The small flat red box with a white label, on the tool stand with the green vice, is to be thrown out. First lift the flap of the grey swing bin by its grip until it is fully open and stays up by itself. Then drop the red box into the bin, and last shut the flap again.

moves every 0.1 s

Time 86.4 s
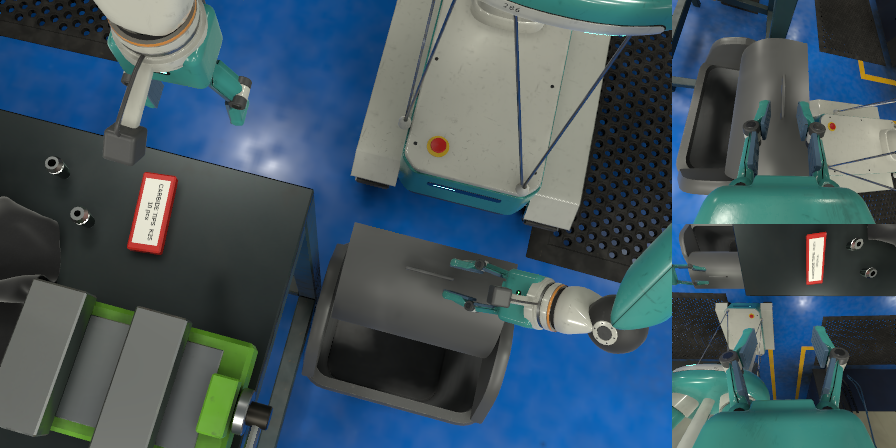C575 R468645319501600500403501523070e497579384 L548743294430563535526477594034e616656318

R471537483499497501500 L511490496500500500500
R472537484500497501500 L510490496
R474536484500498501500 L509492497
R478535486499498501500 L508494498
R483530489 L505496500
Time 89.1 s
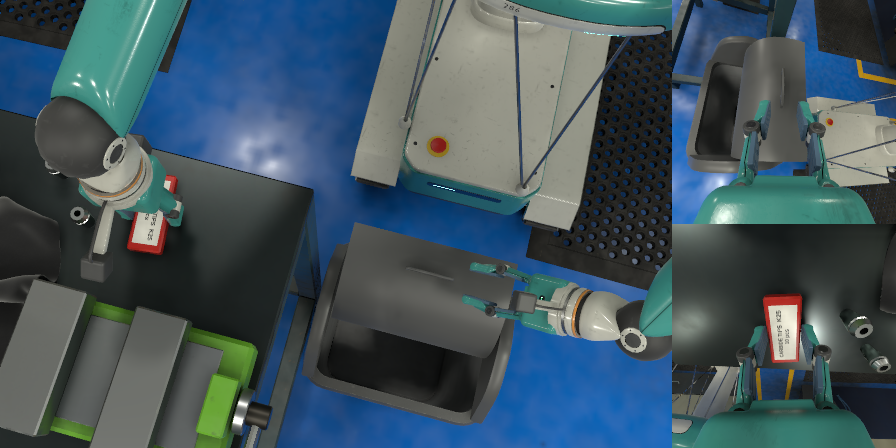C575 R448691308500600500401500516039e486613367 L553738292430563535526477594034e620651316

R501498501499500500460
R501498501500500500490
R501498501500500500490
R502499500500500500490
hold
hold
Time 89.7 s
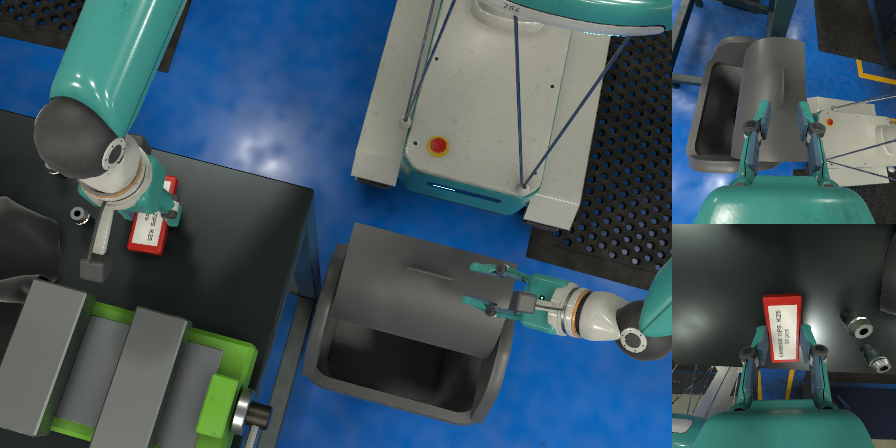C575 R448691308500600500401500516039e486613366 L553738292430563535526477594034e620651316

R502490501
R503481501
R505472500
R508466498
R517461495500499500500
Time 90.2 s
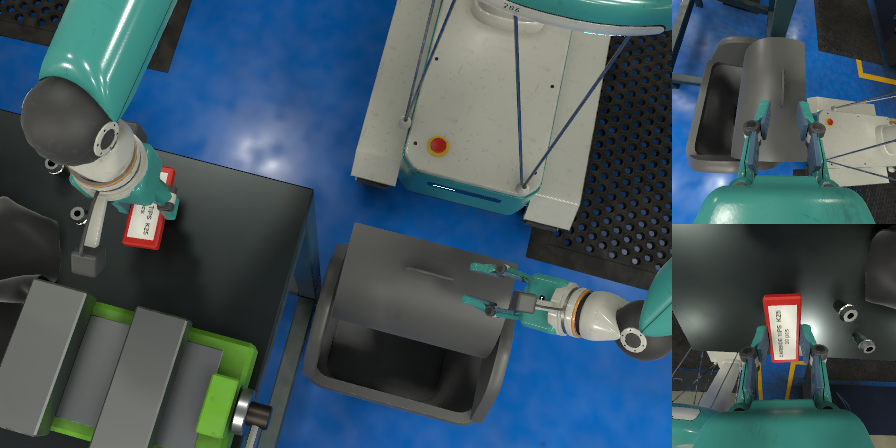C575 R449680307500600500401500516039e487608367 L553738292430563535526477594034e620651316

R528462491499498500500
R539472488499498500500 L501499500
R546486485499497500500
R549498482499496499500
R549505482499495499500
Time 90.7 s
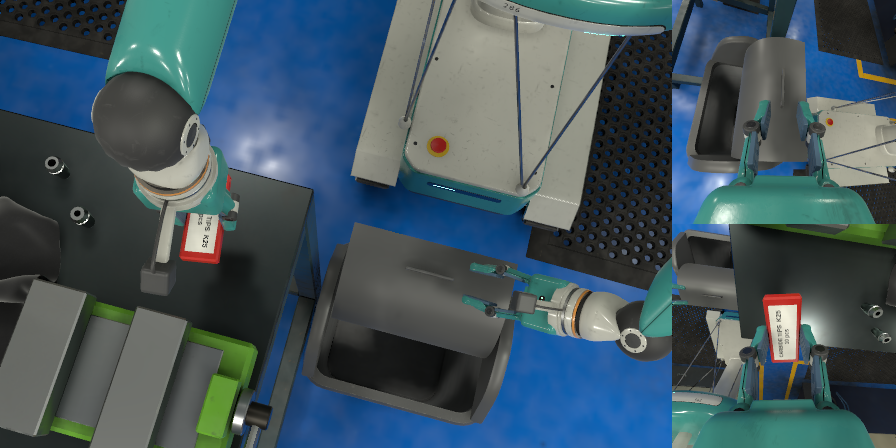C575 R470669299500600498401500511039e497597366 L553738291430563535526477594034e620651316

R548511482498494499500
R547514482497492499500
R546517482497491499500
R546518482496490500500
R545520481495488500500
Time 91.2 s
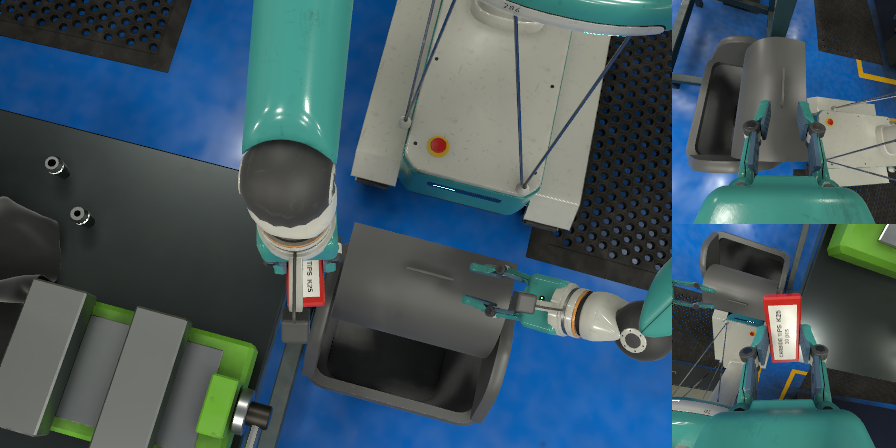C575 R496678288502600494400501495039e507597360 L553738291430563535526477594034e620651316

R544521481495486499500
R543523481494485499500
R541525481494484500500
R538528481493482501500
R535532480492481501500
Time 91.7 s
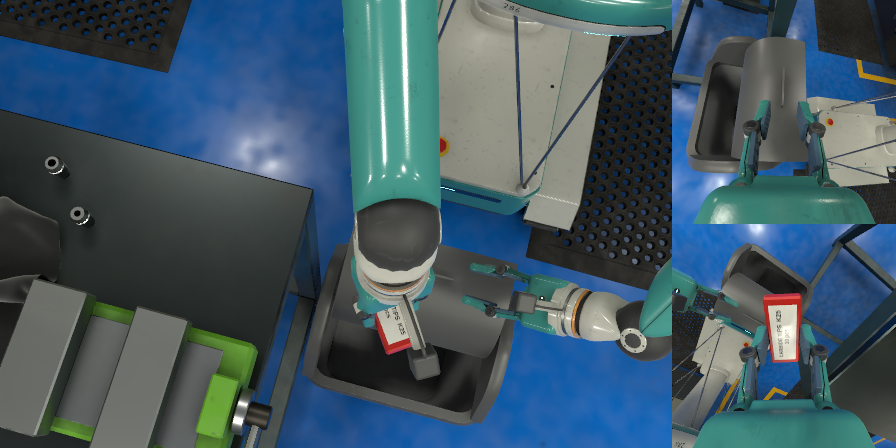C575 R519692277505599484406499465039e517605352 L553738291430563535526477594034e620651316

R528537483492480502500
R522542485492480503500
R514546488491479503500
R507549492490479503500
R502550495490479504500
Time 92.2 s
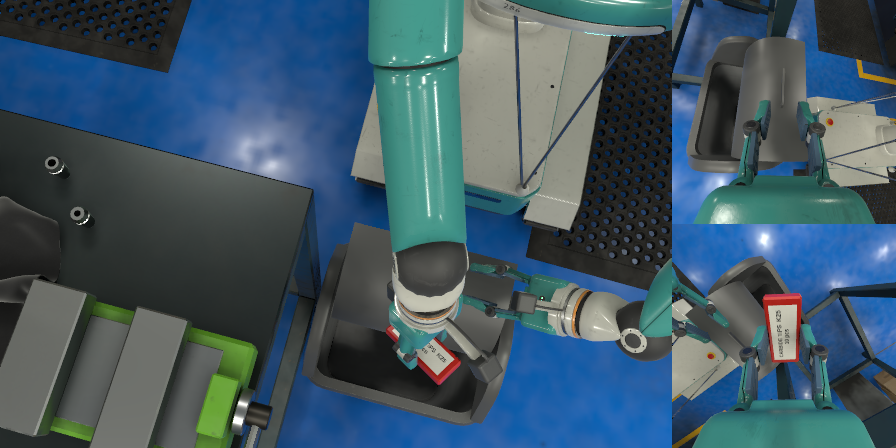C575 R529717269509596472427487433039e520621345 L553738291430563535526477594034e620651316

R500551497491479505500
R499551497491480505500
R498550498490481505500
R498547499491483506500
R498544500492485506500
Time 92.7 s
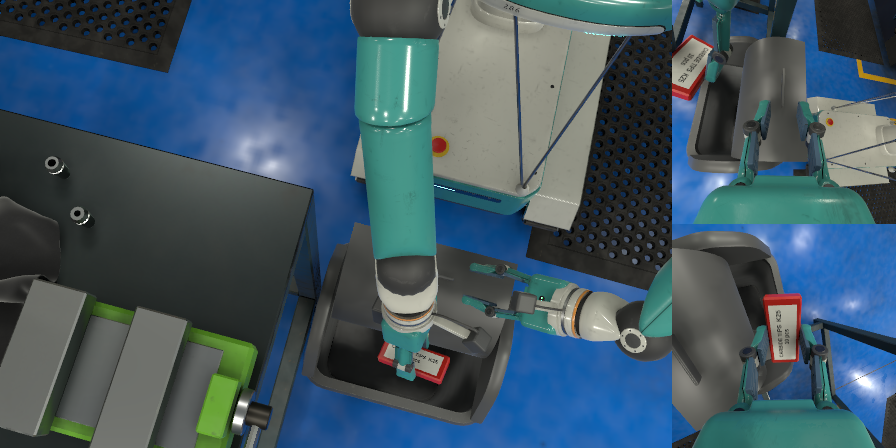C575 R529743268512592462455471416039e519643343 L553738291430563535526477594034e620651316

R499537500494488504500
R499530500495491503500
R499522501496494503500
R500516501497496502500
R500508501
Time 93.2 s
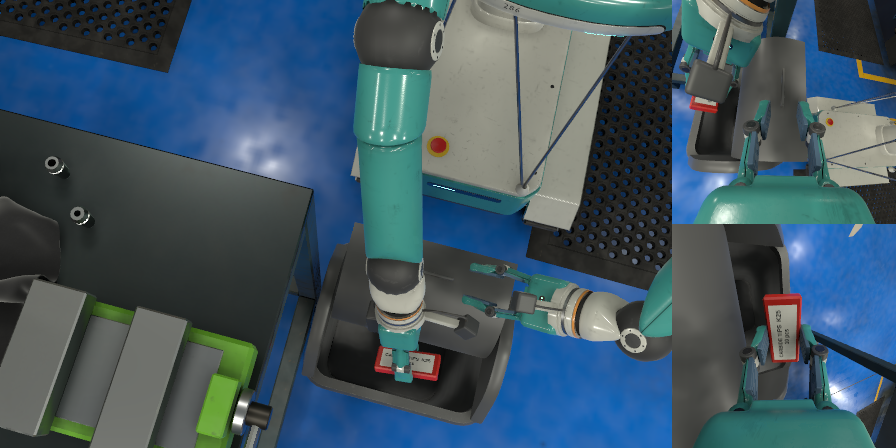C575 R529761268514588455474460412039e521660345 L553738291430563535526477594034e620651316

R500501501
hold
hold
R501499500500500501517
hold
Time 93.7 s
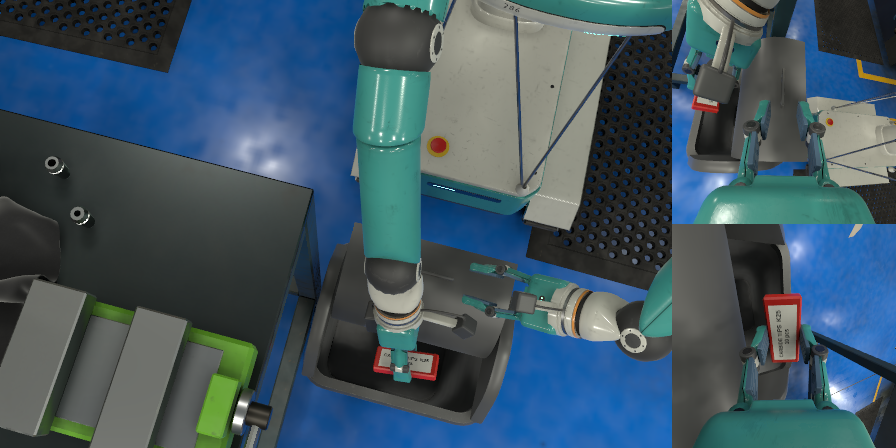C575 R528762268514588455474459412039e521661346 L553738291430563535526477594034e620651316

hold
R501498501
hold
hold
hold
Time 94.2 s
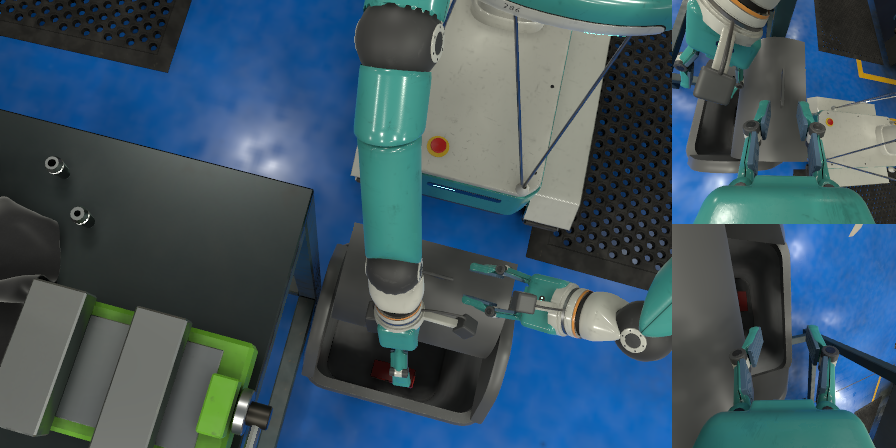C575 R528762268514588455475459412056e521661346 L553738291430563535526477594034e620651316

hold
hold
R500487497 L495504503499500501500
R499475493 L488510507
R498465490 L484514509499500500500
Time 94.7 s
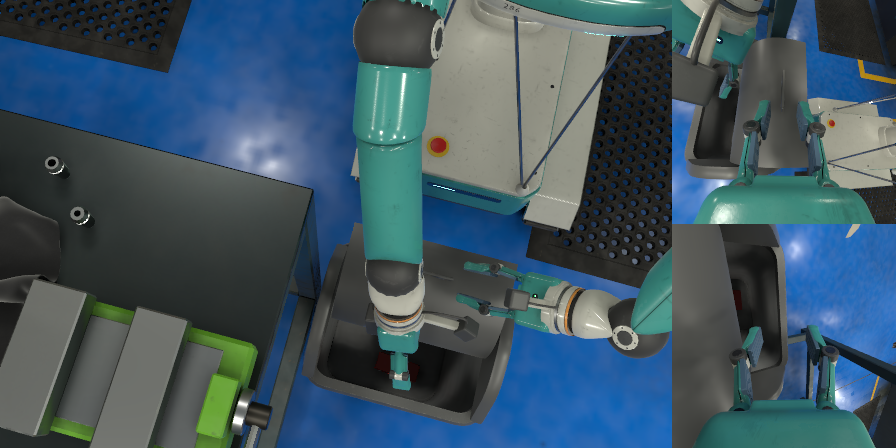C575 R528757266513588455475459412056e520656345 L551741293430563534527478594034e618653317

R498461489 L483516509499500500500
R498457487 L483515509
R498459488 L485513508499500500466
R498464489 L489509506
R499472492 L493506504
